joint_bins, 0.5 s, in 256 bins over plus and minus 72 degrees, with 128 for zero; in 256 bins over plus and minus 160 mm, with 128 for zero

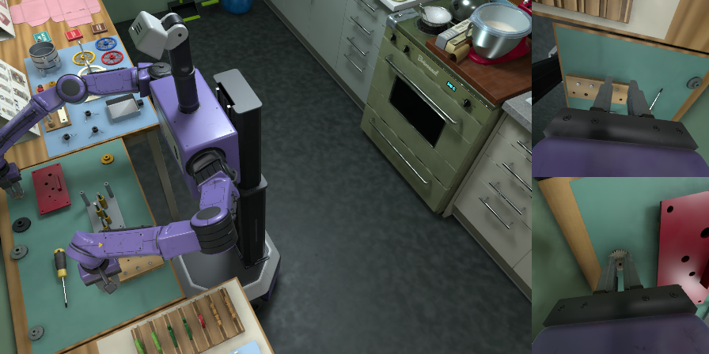R joints 99 15 45 42 -27 -84 -49, 669 -229 21, 0 0 -100, -100 0 0, 15. L joints 158 55 17 116 -39 -84 -33, 441 330 140, -1 0 -100, 100 0 -1, 29. Torso joints 737. Base. Camera 289 988 1309, -28 -54 -79, -90 44 1

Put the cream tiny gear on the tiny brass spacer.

137 132 132 140 125 124 136 0 128 128 128 128 128 128 128 78 128 128 128 128
